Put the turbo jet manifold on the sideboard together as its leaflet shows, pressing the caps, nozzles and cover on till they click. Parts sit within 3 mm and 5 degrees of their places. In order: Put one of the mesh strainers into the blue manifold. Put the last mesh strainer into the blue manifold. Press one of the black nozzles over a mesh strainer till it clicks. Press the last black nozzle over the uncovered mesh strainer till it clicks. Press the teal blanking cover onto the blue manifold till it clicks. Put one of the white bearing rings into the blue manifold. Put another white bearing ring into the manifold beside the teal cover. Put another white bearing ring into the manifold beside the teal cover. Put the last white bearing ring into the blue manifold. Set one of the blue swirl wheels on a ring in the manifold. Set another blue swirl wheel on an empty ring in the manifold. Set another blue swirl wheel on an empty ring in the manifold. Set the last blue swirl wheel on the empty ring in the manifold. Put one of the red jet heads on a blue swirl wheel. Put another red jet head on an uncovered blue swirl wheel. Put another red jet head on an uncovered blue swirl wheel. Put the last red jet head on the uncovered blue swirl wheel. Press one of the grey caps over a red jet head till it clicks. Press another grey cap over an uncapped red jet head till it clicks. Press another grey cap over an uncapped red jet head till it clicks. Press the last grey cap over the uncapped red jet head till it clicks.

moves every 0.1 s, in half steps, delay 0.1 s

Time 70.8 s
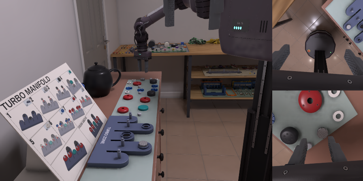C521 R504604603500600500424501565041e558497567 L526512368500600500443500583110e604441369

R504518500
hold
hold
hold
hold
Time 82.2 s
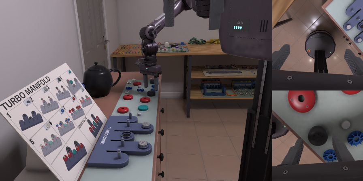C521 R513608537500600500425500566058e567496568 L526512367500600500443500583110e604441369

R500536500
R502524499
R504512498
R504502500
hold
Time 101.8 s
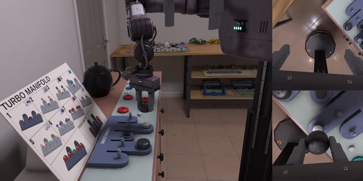C521 R503593444500600500424500565044e500500513 L526512367500600500443500583110e605441369

hold
R502526499
R502552499
R504556500
R502548499
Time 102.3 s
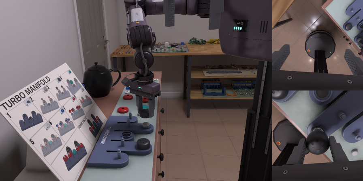C521 R503601444500600500424500565044e499502512 L526512367500600500443500582110e605441369

R502538499
R504526500
R504518500
R503514501
R502512499
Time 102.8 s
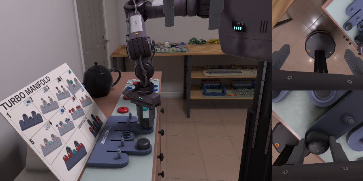C521 R503610444500600500424500565044e499507510 L526512367500600500443500583110e605441369

R504512498
hold
hold
R503514501
R503520501e498504486
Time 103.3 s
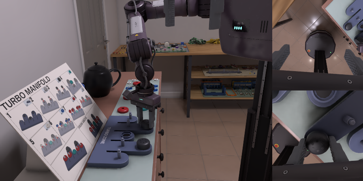C521 R503611444499600500424500565044e499508509 L526512367500600500444500583110e605441369

R504520500
R504520500
R503522501
hold
hold
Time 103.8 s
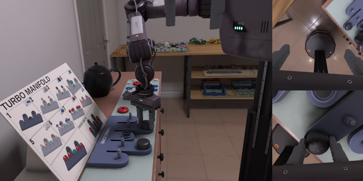C521 R503612444499600500425500566044e499507509 L527512368500600500444500583110e604441369

R504512500
R504502500
hold
R504500500
hold
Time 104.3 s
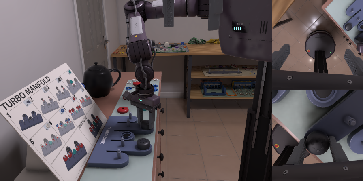C521 R503612444499600500425500566044e499507509 L526512367501600500443500583110e604441370

hold
R504500500500500500510
hold
hold
hold
hold
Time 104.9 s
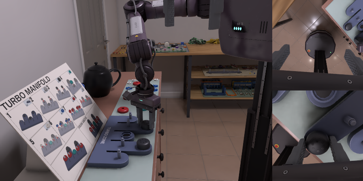C521 R503612444500600500425500566054e499507509 L526512367500600500443500582110e605441369

hold
R502494499
R502468499
R502442506
R502434536
R500440567500500500505
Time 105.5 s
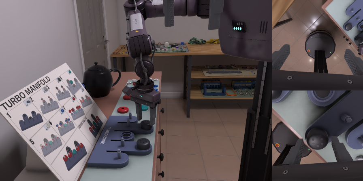C521 R503605444500600500425500566054e499505511 L526512367500600500443500583110e605441369

R499458590
R497478601502500499507
R497492606
R498500603
R498508603
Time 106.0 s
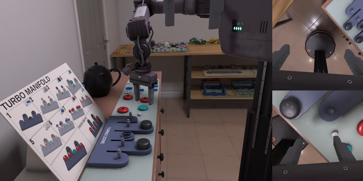C521 R502596471500600500425500566061e515503542 L526512368500600500444500583110e605441369

R499516600
R499530585
R501544563
R500544537
R500534511
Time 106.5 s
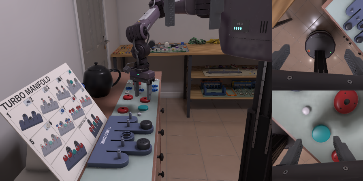C521 R501603493500600500425500566061e529504554 L527512368500600500443500582110e605441369

R502518499
hold
hold
hold
hold
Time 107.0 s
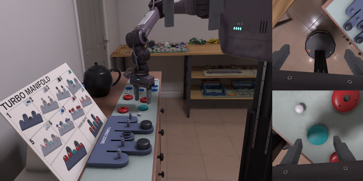C521 R501608495500600500425500566061e528504554 L526512367500600500443500583110e605441369

R502520499
R501540497
R502538499
R502524499
R504512500
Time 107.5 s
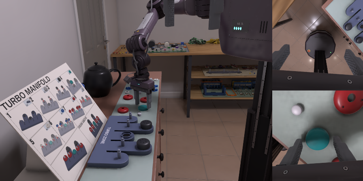C521 R501614495500600501425500566061e526505552 L526512367500600500443500582110e605441369

hold
hold
R502498499498500501460
R502498499498500501460
R502500499500500500460
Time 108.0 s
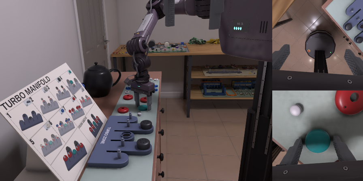C521 R501616495500600500425500566061e525505552 L526512367500600500443500582110e605441369

hold
hold
R504498500500500500460
R504498500500500500490
R503498501500500500490
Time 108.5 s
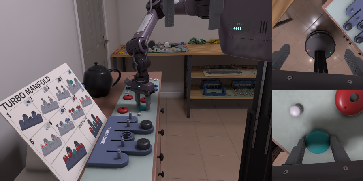C521 R501616495500600500425500566048e525505552 L526512367500600500443500583110e605441369

R502498499500500500490
hold
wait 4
R502466499
R502434495
R498418475
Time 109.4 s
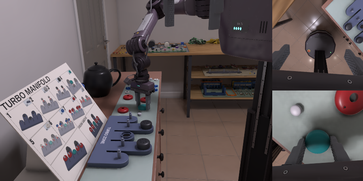C521 R501613494500600500425500566048e526505553 L526512367500600500443500582110e605441369

R492418449
R482438423e438492450
R476464404e420484423 Le494502501
R475484395
R475492395
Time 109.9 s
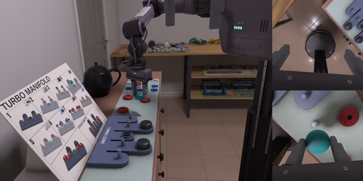C521 R497596479500600500425500566048e517502544 L526512367500600500443500582110e604441369

R480498396
R480498396
R478498396e456494392
R477496395e465494393
R479498405e476496402
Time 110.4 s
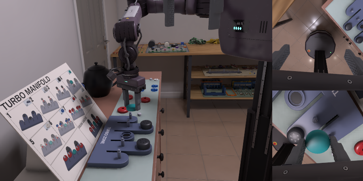C521 R489595447501600500425500566048e499500511 L526512368500600500444500583110e605441369

R482500416e485500413
R488502440e491504439
R494502466
R499498483
hold
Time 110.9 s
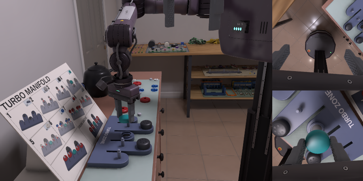C521 R485596430500600500425500566048e497500498 L526512367500600500443500583110e605441369

hold
hold
hold
hold
hold
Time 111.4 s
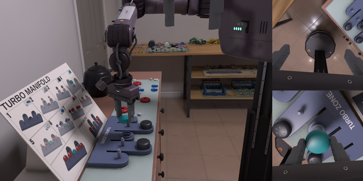C521 R484596429500600500425500566048e497500497 L526512367500600500443500583110e605441369

R503498501
hold
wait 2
R503522501
R503544501
R503548501
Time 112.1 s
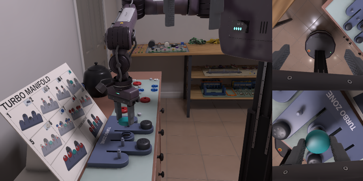C521 R485601429500600500425500566048e497503496 L526512367500600500443500582110e605441369

R502542499
R504532500
R504522500
R504516500
R502512499
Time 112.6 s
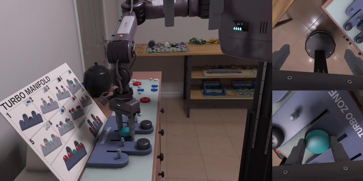C521 R485609429500600500425500566048e497507495 L526512367500600500444500583110e605441369

R502510499
R503510501
hold
R503504501
hold
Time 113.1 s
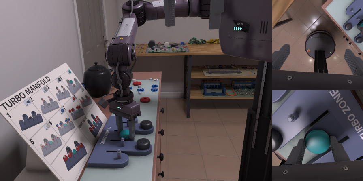C521 R484611429500600500425500566048e497508494 L527512367500600500443500583110e605441369

hold
R503510501
R503518501
R503520501
R502522499
hold
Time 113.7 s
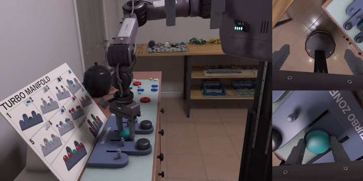C521 R484612429500600500425500566048e497508494 L527512368500600500444500583110e604441369

hold
R502512499
R503502501
hold
R502500499
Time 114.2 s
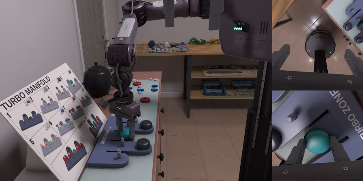C521 R484612429500600500425500566048e497508494 L526512367501600500443500582110e604441370

hold
hold
R504500498500500500510
hold
hold
